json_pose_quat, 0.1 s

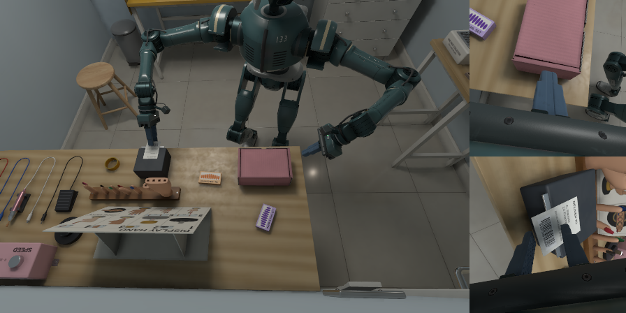R 585 -344 87, 61 22 -76, 72 25 65, 36. L 476 268 145, 24 -61 -75, -95 -31 -5, 0. Base. Camera 958 212 892, -45 -22 -87, -35 94 -5
{"right": {"position": [0.585, -0.344, 0.087], "rotation": [0.198, 0.542, 0.767, 0.282], "gripper": 0.036}, "left": {"position": [0.476, 0.268, 0.145], "rotation": [0.187, 0.753, -0.555, 0.299], "gripper": 0.000}, "base": [0.000, 0.000, 0.000]}

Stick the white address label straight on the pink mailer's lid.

{"right": {"position": [0.587, -0.343, 0.086], "gripper": 0.018}, "left": {"position": [0.476, 0.268, 0.146]}}
